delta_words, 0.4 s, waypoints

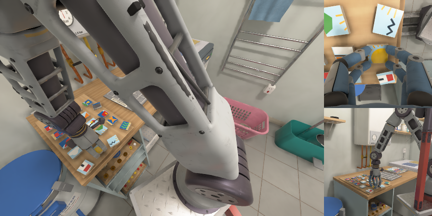R -289 508 212, 0 100 0, 80 0 -60, 28, tips 18 -21 147, 18 23 147, -18 23 147, -18 -24 147. Base. Camera 1345, 0 75 66, 100 0 0

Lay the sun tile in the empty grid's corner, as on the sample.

R right 3 up 26 away 47 cw 16 close 15t500512496i500481494m500482494r500519494 B500500500
